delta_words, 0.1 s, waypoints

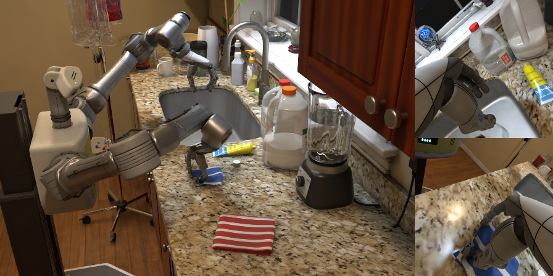R -52 798 1336, 0 100 -1, -50 1 86, 81, tips 15 25 133, 25 92 135, 5 154 121, -16 146 115. L -35 597 1632, 2 100 0, -99 2 -16, 40, tips 14 -23 134, 25 -79 135, 6 -79 135, -11 -79 131. Camera 1730, -1 44 90, 100 3 0

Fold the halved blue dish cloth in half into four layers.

R right 2 down 3 away 1 ccw 3 open 2t499498500i500500500m500499500r500500500 L right 1 away 1 cw 1 open 1t500500499i499499500m501500500r500501500
